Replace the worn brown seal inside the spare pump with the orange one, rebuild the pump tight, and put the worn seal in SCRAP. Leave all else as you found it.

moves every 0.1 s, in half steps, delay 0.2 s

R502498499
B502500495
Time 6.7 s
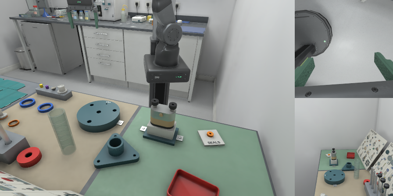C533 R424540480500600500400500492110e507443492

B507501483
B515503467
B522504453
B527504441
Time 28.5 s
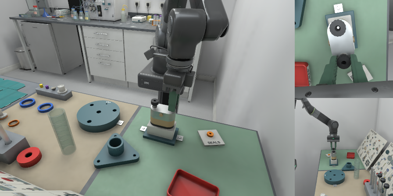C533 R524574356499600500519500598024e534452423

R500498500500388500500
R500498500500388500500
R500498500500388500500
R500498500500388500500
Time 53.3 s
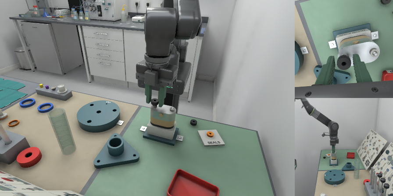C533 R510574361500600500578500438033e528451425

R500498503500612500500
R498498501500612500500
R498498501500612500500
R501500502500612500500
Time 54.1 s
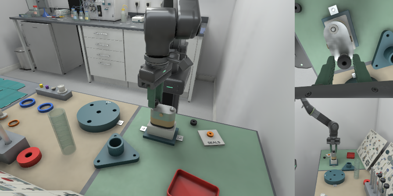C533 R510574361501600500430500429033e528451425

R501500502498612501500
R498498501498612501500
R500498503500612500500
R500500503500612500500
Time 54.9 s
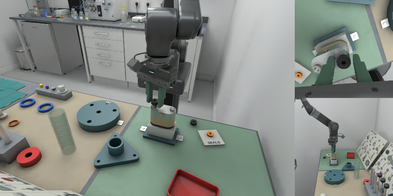C533 R510574361500600500436499577033e528451425

R501498502500612500500
R500498503500612500500
R500500503498612501500
R500500503498612501500
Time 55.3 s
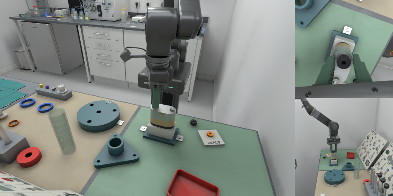C533 R510574361500600501515499599033e528451425

R501498502500612500500
R500498503500612500500
R500498503498606501500
R500498503498566501500
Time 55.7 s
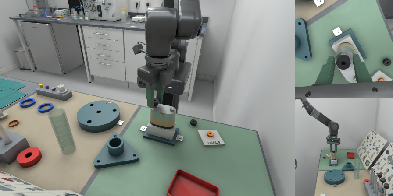C533 R510574361500600501583500555033e528451425

R501498502500524500500
hold
R500500503500500500468
hold
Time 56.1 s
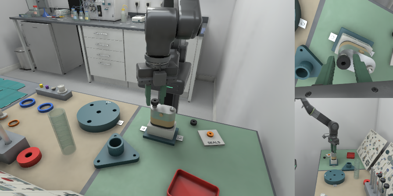C533 R510574361500600501598500518033e528451425

hold
hold
hold
R501498502
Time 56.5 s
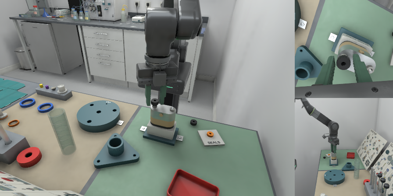C533 R510574361500600501598500518024e528451425

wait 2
R501498502499452498500
R501498502499406498500
R501498502500390500500
R501498502500388500500
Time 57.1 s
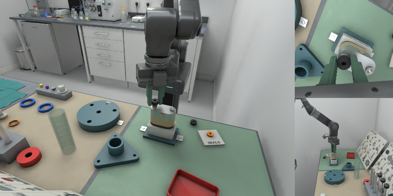C533 R510574361500600501591500541024e528451425

R501498502502388499500
R501498502502388499500
R503498503502388499500
R503498503502388499500
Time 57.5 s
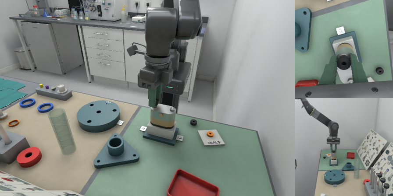C533 R510574361499600500532500595024e528451425

R503498503502388499500
R503498503502388499500
R503498503502386499500
R501498504503386500500
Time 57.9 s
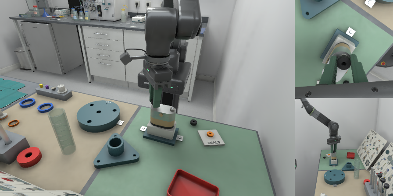C533 R510574361499600499451501587024e528451426

R501498504503388500500
R501498504503388500500
R501498504501388502500
R501498504500388500500
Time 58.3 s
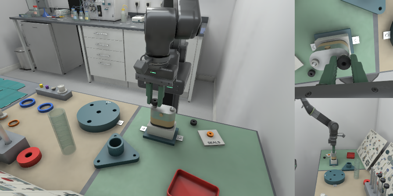C533 R510574361500600499402500521024e528451425

R501498504500388500500
R501498504500388500500
R500498506500388500500
R500498506500388500500
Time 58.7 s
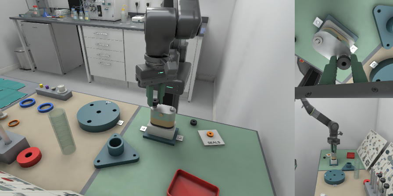C533 R510574361500600499419500442024e528451425

R498498504500388500500
R498498504500388500500
R498498504500388500500
R500498503500388500500
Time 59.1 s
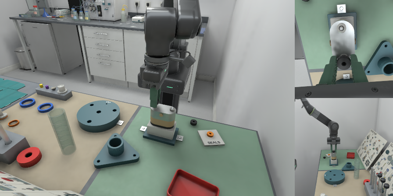C533 R510574361501600500489500401024e528451425

R500498503500386500500
R500498503500386500500
R500498503500388500500
R498498501500396500510
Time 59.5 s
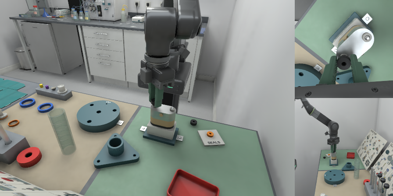C533 R510574361500600500567500426024e528451425

R498498501500434500508
R500498503500476500500
hold
hold
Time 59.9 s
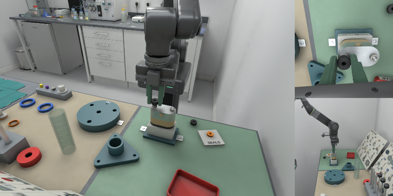C533 R510574361500600500597500477024e528451425

hold
R500498500500508500500
R500498500500546500500
R500500503500588500500
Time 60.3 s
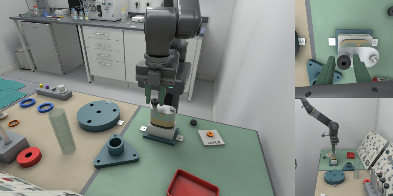C533 R510574361500600500597500476032e528451425

R500500503500608500500
R500498503500612500500
R500498503500612500500
R500498503500612500500
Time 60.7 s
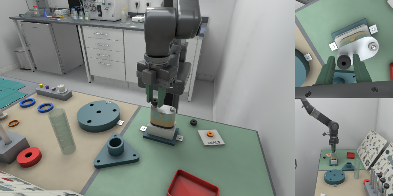C533 R510574361501600500564500423032e528451425

R501498502500612500500
R501498502501612502500
R500500503501612502500
R498500501498612501500
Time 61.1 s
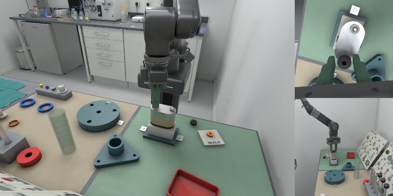C533 R510574361501600500485500401032e528451425

R498498501498612501500
R501498502500612500500
R501500502500612500500
R500500503500614500500
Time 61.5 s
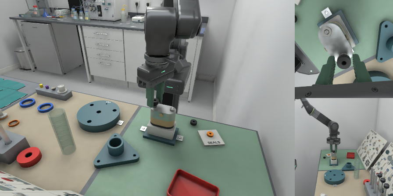C533 R510574361500600500417500445032e528451426

R500498503500614500500
R500498503500612500500
R500498503498612501500
R500498503498612501500
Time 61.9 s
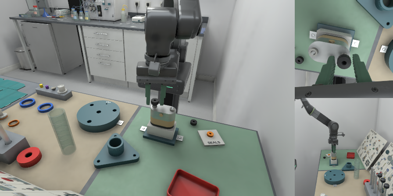C533 R510574361500600500403500525032e528451425

R500498503500612500500
R498500501500612500500
R498500501500612500500
R501498502498612501500
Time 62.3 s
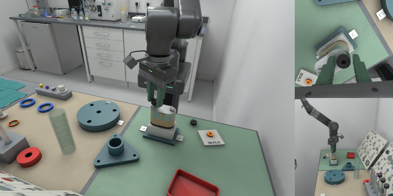C533 R510574361500600500454500589032e528451425

R501498502498612501500
R500498503500612500500
R500498503499612498500
R500498503498612501500
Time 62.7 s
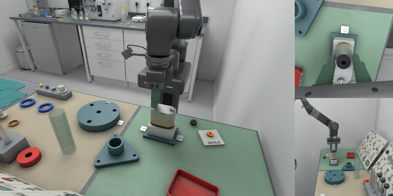C533 R510574361499600500535500594032e528451425

R500500503498612501500
R501500502500604500500
R501498502500566500500
R500498503500524500500
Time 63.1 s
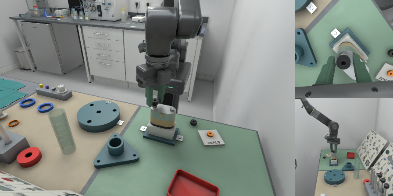C533 R510574361500600500593500537032e528451425

hold
R498500501500500500468
hold
R501498502
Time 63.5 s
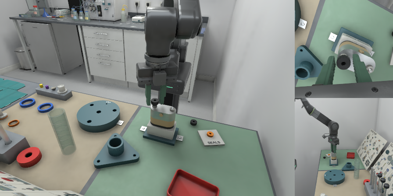C533 R510574361500600501598500518032e528451425

hold
R500498503
hold
hold
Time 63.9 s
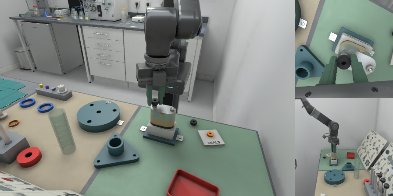C533 R510574361500600501598500518024e528451425

hold
R500498503500454500500
R500498503500406500500
R500498503500388500500
R500498503500388500500
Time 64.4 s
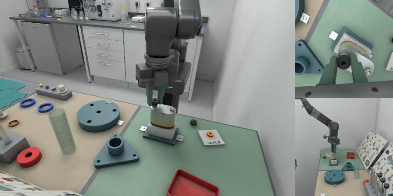C533 R510574361500600501587500550024e528451425

R500498503500388500500
R500498503502388499500
R500498503502388499500
R500498503502388499500
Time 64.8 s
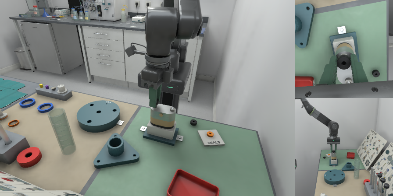C533 R510574361499600500521500598024e528451425

R501498504502388499500
R501498504502388499500
R501498504502388499500
R501498504502388499500
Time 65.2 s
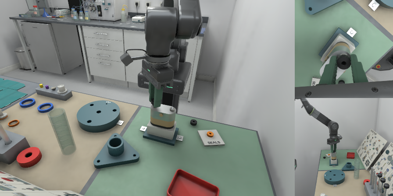C533 R510574361500600499442500581024e528451426

R501498504501388502500
R501498504501388502500
R501498504501388502500
R501498504501388502500
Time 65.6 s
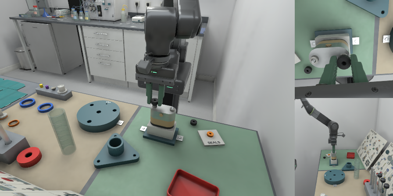C533 R510574361500600499401500511024e528451426

R500498503501386502500
R500498503501386502500
R500498503501388502500
R500498503500388500500
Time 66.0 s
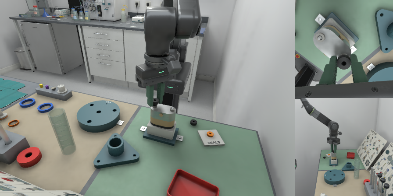C533 R510574361500600499426500433024e528451426

R500498503500388500500
R500498503500388500500
R500498503500388500500
R500498503500388500500
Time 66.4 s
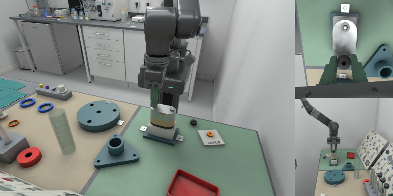C533 R510574361500600500500500400024e528451426

R500498503500388500500
R500498503500388500500
R500498503500388500500
R500498503500396500510
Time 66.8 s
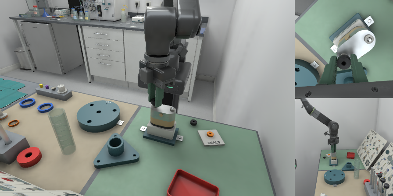C533 R510574361500600500574500433024e528451426

R500498503500434500508
R500498503500476500500
hold
R500498503500508500500
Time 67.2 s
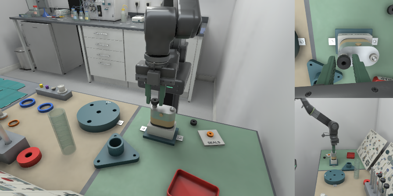C533 R510574361500600500597500477032e528451426

R501498502500546500500
R501500502500588500500
R500500503500608500500
R500498503500612500500
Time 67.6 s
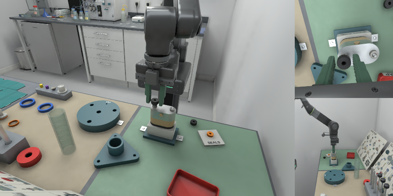C533 R510574361500600500584500446032e528451426

R500498503500612500500
R501498502500612500500
R501500502500612500500
R498498501500612500500
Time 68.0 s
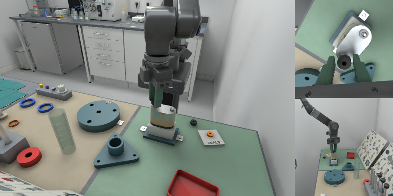C533 R510574361501600500516500401032e528451426

R498498501500612500500
R500498503500612500500
R501500502501612502500
R500500503501612502500
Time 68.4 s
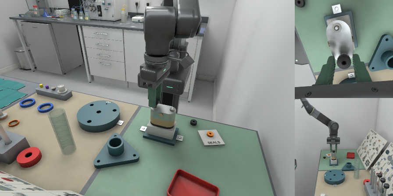C533 R510573361501600500438500422032e528451426

R500498503500612500500
R500498503498612501500
R500498503498612501500
R501500502500612500500
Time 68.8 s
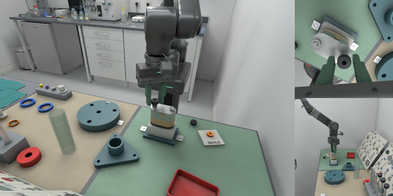C533 R510573361500600500400500494032e528451426

R498498501500614500500
R498498501500614500500
R500498503498612501500
R500500503498612501500
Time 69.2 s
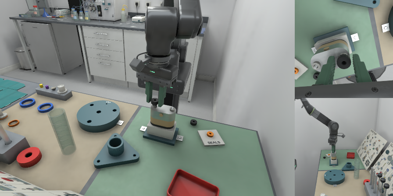C533 R510573361500600500429499570032e528451426

R501500502499612498500
R500498503499612498500
R500498503500612500500
R500498503500612500500
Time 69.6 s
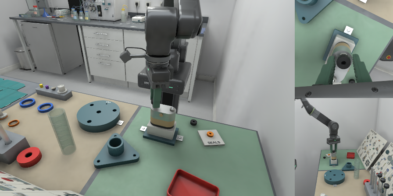C533 R510574361500600500505500600032e528451426

R501500502500612500500
R501498502498612501500
R501498502498612501500
R500498503500604500500
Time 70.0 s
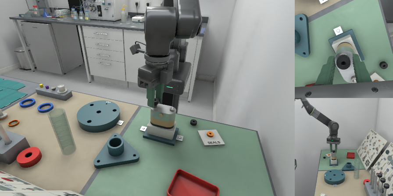C533 R510574361500600500577500563032e528451426

R498500501500566500500
R498500501500524500500
hold
R500498503500500500468
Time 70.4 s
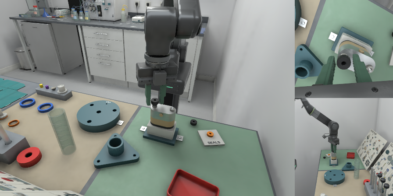C533 R510574361500600500598500518032e528451425

hold
hold
hold
hold
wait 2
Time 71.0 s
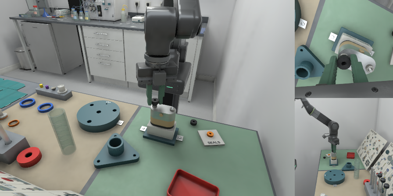C533 R510574361500600500598500518024e528451425

hold
R501498502500452500500
R501498502500406500500
R501498502500390500500
R501498502500388500500
R501498502500388500500
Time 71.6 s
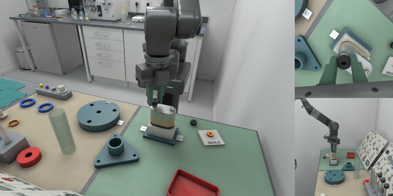C533 R510574361500600500581500558024e528451425

R501498502500388500500
R501498502500388500500
R503498503502388499500
R503498503502388499500
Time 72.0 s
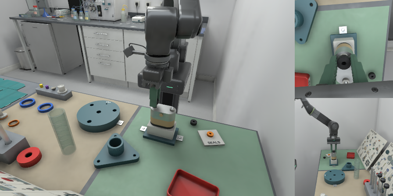C533 R510574361499600500511500599024e528451426

R501498504500388500500
R501498504500386500500
R501498504502386499500
R501498504502388499500
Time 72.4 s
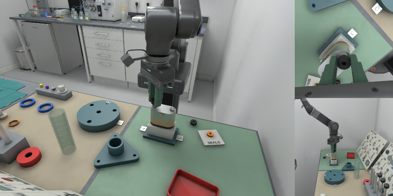C533 R510574361499600499434500575024e528451426

R501498504500388500500
R501498504500388500500
R501498504503388500500
R501498504501388502500
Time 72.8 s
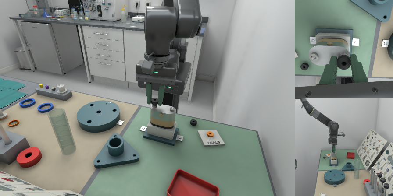C533 R510573361500600499400500500024e528451426

R501498504500388500500
R501498504500388500500
R501498504500388500500
R500498503500388500500
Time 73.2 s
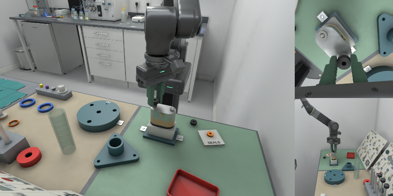C533 R510573361500600499433500426024e528451426

R500498503500388500500
R500498503500388500500
R500498503500388500500
R500498503500388500500
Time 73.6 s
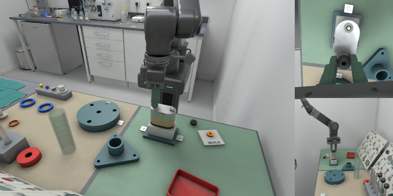C533 R510573361500600500510500400024e528451426

R500498503500388500500
R500498503500388500500
R500498503500394500510
R500498503500434500509
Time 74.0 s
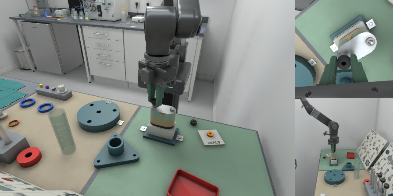C533 R510573361500600500580500441024e528451426

R500498503500476500500
hold
hold
hold
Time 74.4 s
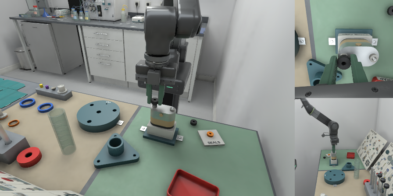C533 R510573361500600500597500477031e528451426

R501500502500508500500
R501500502500546500500
R500498503500588500500
R500498503500608500500
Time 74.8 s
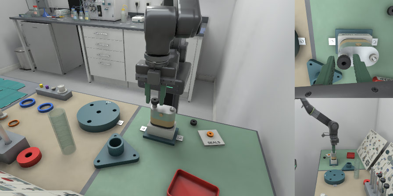C533 R510573361500600500596500471033e528451426

R500498503500612500500
R500500500500612500500
R498498501500612500500
R500498503500612500500
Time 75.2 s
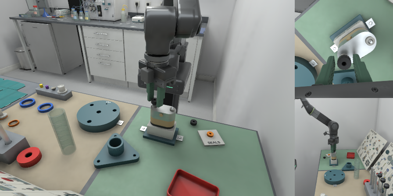C533 R510573361501600500546500411033e528451426

R500498503500612500500
R501500502501612502500
R501500502501612502500
R501498502500612500500
